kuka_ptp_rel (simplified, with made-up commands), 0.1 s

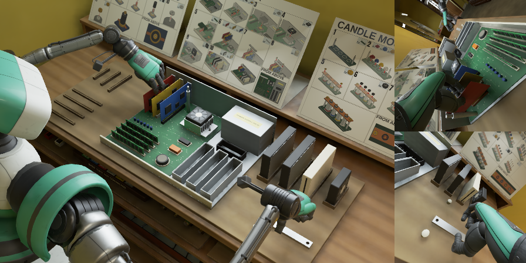R joints -31 73 49 106 77 -63 3, 459 -507 55, 0 -1 -100, 100 0 0, 18, tips 17 24 107, 17 70 107, 6 44 74, -10 40 66, -21 39 59. L joints 89 37 -70 79 102 -62 -65, 623 74 102, 37 -7 -92, 7 100 -5, 0, tips 14 -39 124, 24 -52 125, 6 -51 125, -10 -43 56, -22 -42 51. Torso joints 213. Base. Camera -251 -771 1026, 58 45 -68, 61 -79 0

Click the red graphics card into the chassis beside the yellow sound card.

R: PTP_REL {A1 -0.36, A2 -0.39, A3 -1.30, A4 0.01, A5 -0.80, A6 1.55, A7 0.31}
R: GRIP(18.1)
L: PTP_REL {A1 0.20, A2 0.10, A3 -0.13, A4 0.11, A5 0.15, A6 -0.01, A7 0.09}
L: SET_thumb({thumb_x -0.6, thumb_y 0.9, thumb_z 0.0})
L: SET_index({index_x 0.1, index_y -0.9, index_z -0.3})
L: SET_middle({middle_x 0.1, middle_y -1.8, middle_z 0.2})
